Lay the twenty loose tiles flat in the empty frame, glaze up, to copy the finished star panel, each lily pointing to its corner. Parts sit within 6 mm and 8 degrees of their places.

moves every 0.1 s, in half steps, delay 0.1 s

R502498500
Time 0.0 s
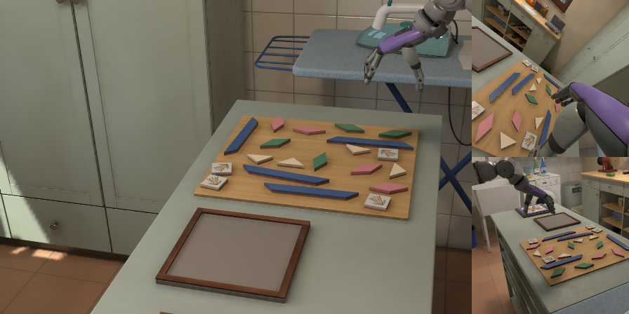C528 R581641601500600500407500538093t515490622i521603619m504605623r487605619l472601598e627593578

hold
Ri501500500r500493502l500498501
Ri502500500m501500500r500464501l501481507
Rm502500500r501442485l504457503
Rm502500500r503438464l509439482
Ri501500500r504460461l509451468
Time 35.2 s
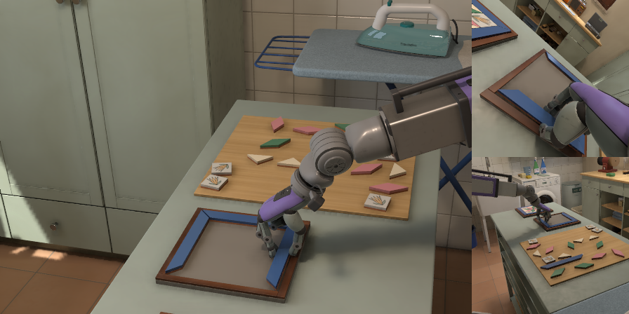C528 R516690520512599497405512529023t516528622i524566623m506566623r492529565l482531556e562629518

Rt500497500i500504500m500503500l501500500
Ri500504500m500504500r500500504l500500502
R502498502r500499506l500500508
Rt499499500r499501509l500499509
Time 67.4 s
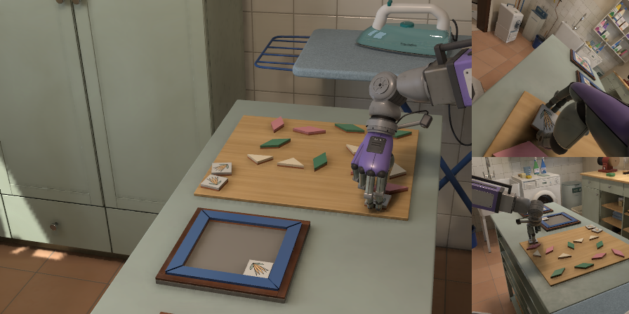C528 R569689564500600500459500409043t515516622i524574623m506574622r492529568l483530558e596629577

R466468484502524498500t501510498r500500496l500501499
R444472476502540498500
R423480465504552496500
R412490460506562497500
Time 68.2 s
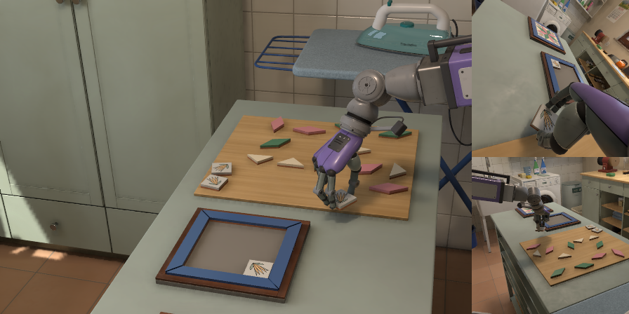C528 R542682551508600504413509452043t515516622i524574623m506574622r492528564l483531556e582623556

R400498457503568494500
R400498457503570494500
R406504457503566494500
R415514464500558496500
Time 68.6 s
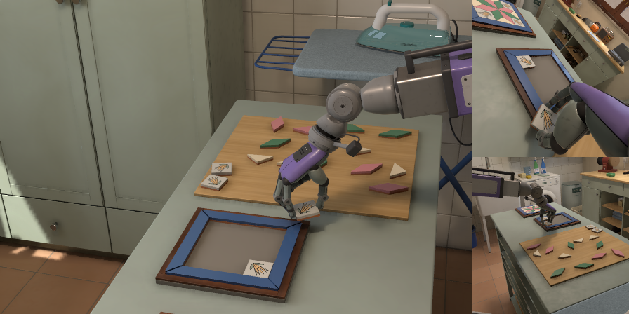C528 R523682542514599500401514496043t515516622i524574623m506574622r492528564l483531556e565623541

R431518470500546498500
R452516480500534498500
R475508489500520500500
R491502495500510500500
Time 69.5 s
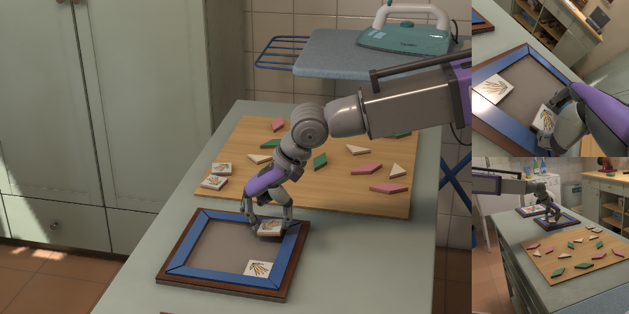C528 R510686536516599495405517527043t515516622i524574623m506574622r492528564l483531556e554626533

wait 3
R504500502
R504506502
R504512502
R502516500
R504512502
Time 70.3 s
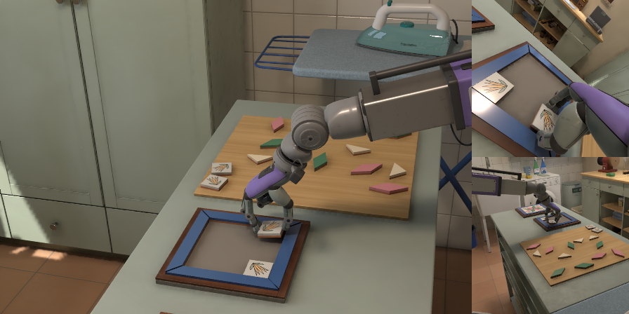C528 R510688537516599495405517527043t515516622i524574623m506574622r492528564l483531556e554628533

R506504505
hold
Rt500507499i499496500m501496500
Rt500502500i500499500m500499500
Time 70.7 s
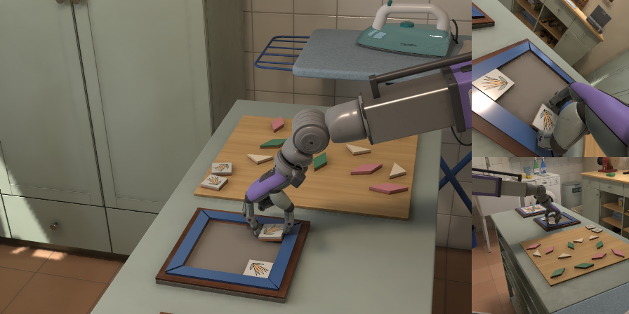C528 R511689537516599495405517527043t515516622i524574623m506574623r492528564l483531556e554628533

R502496502t500499500i500501500m499500500r500500501
Rm499501500r500500501
Rt500499500i500501500r500500499
Ri500501500m500501500r500500499
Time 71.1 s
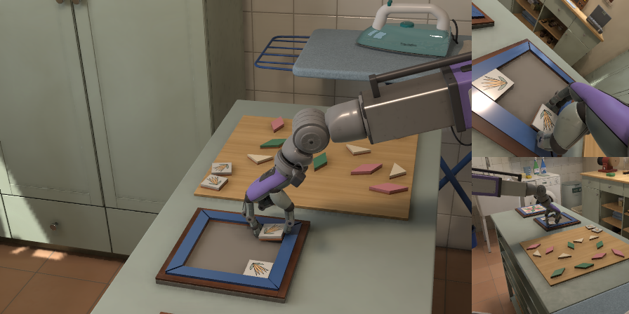C528 R511689537516599495405517527045t515515622i524575623m506576623r492528565l483531557e554628533

Rt500497500i500503500m500503500
Ri500505500m500505500r500500503l500500502
Rt500499500m501504500r499501505l500500508
Rt500501500i500503500m501503500r499501505l500500506
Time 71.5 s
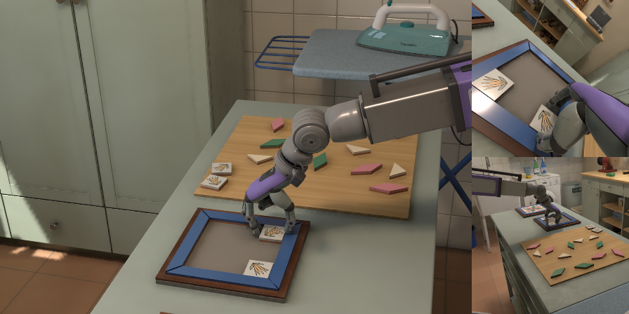C528 R511689537516599495405517527052t515512622i524579623m506579623r492528566l483531558e554628533

Rl499501506
Rr500502505l500500503
R506498499r500502505l500500506
R516498498l500501507
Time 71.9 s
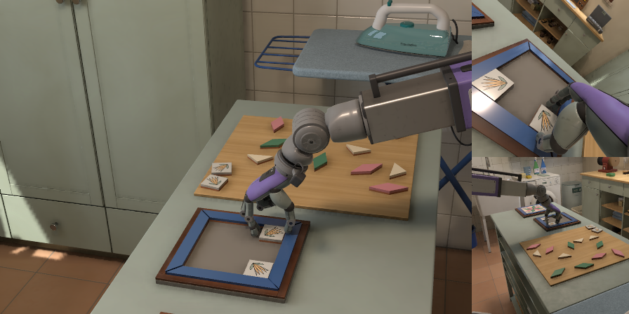C528 R511689537516599495405517527052t515514622i524581623m507581623r492530573l482531564e555628533

R519498496r500501503
Rl500501502
R502498500r500500501l500501501
R498496502
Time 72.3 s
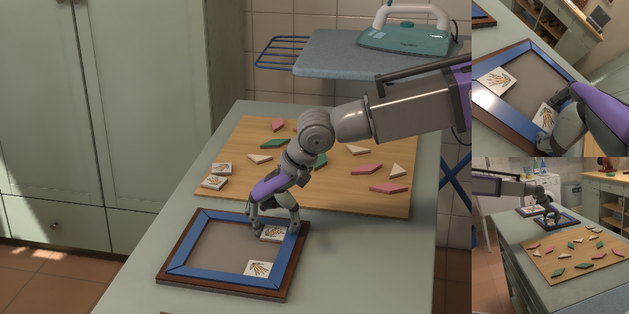C528 R513689536516599495405517527053t515514622i524582623m507582623r492532577l482532570e557628533

R498488502
R498476502
R497466510502500502500
R492466521502502502500
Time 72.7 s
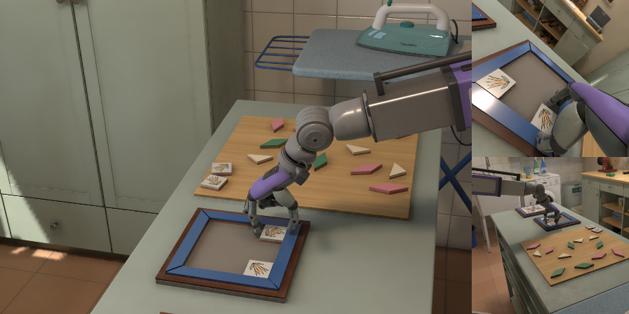C528 R512686537516599495405517527053t515514622i524581623m507582623r492532578l482533570e556625533

R481472540502504504500t500499500i500501500m500501500l501500501
R467480563501506506500
R454488583501508506500
R447494599503508508500i500501500
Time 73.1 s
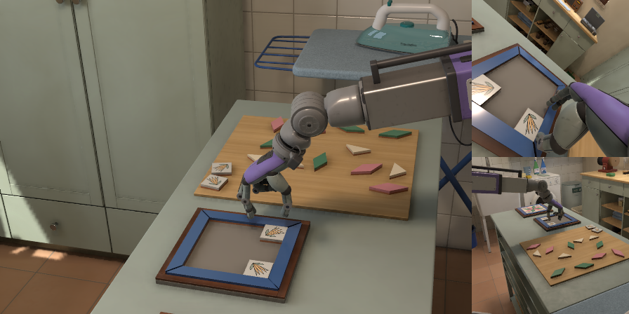C528 R507681546513599496406514530054t515513622i524582623m507582623r492532578l482532570e551622541

R444498604503508508500
R444498606505510511500
R444498606505510511500
R444498606505510511500
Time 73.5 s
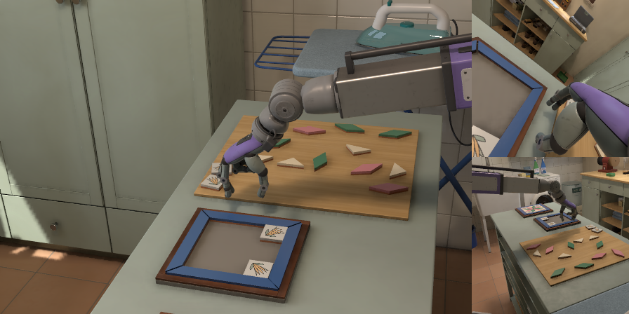C528 R495681566508600497407508536055t515513622i524583623m507582623r492532578l482532570e542624557

R446504603505510509500
R451514591505508509500
R462520572503506508500
R474516551503506506500
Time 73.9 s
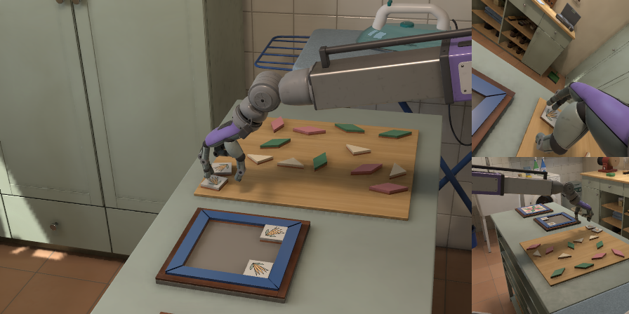C528 R484683585502600499409502542055t515513622i524583623m507582623r492532578l482532570e533628571

R485510528
R494504513
hold
hold
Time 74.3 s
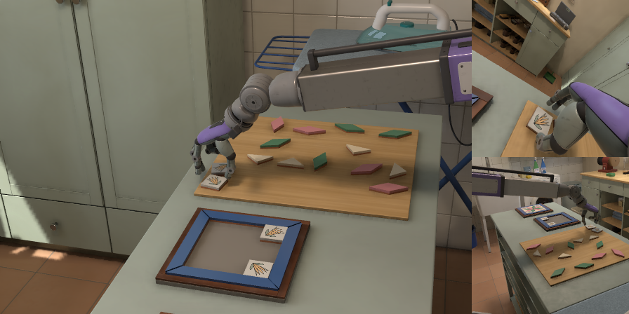C528 R481686590500600500410500544055t515513622i524583623m507582623r492532578l482532570e531630573

hold
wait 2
R502496498
hold
hold
